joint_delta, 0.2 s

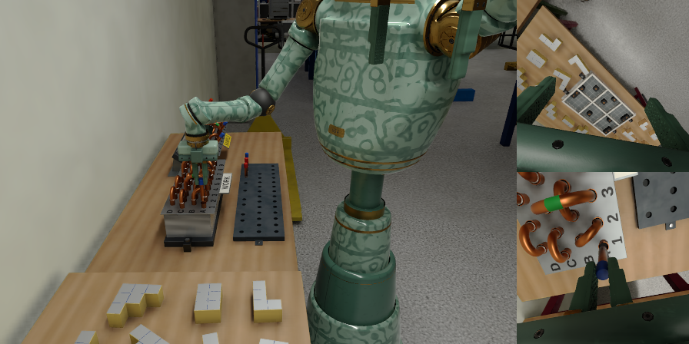R joints 23 20 -22 87 71 -127 8, 439 -254 196, 0 0 -100, -84 54 0, 14. L joints -21 131 26 88 163 -109 51, 414 414 636, 0 0 -100, -1 100 0, 110. Torso joints 572. Base. Camera 848 739 727, -47 -77 -43, -85 53 -2

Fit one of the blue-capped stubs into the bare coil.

R496499496492486519487486 B500500500
